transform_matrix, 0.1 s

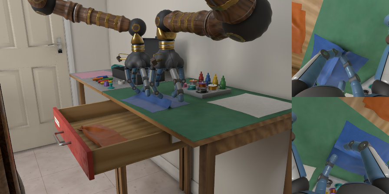R 594 188 877, 0 0 -100, 37 93 0, 195, tips 0 -139 160, 27 0 179, 0 139 161, -27 0 179. L 605 395 856, 0 0 -100, 37 93 0, 195, tips 0 139 160, 8 0 177, 0 -138 162, -11 0 179. Base. Camera -70 -560 1134, 58 78 -26, 80 -60 -3
right matrix: -0.928 0.372 0.001 0.594 0.372 0.928 -0.004 0.188 -0.003 -0.003 -1.000 0.877; gripper: 0.195; thumb: 0.000 -0.139 0.160; index: 0.027 0.000 0.179; middle: 0.000 0.139 0.161; ring: -0.027 0.000 0.179
left matrix: -0.929 0.370 0.001 0.605 0.370 0.929 -0.003 0.395 -0.003 -0.003 -1.000 0.856; gripper: 0.195; thumb: 0.000 0.139 0.160; index: 0.008 0.000 0.177; middle: 0.000 -0.138 0.162; ring: -0.011 0.000 0.179
base: 0.000 0.000 0.000

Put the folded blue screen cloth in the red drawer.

right matrix: -0.928 0.372 0.002 0.595 0.372 0.928 -0.003 0.187 -0.003 -0.002 -1.000 0.868
left index: 0.005 0.000 0.176; middle: 0.000 -0.139 0.161; ring: -0.006 0.000 0.176
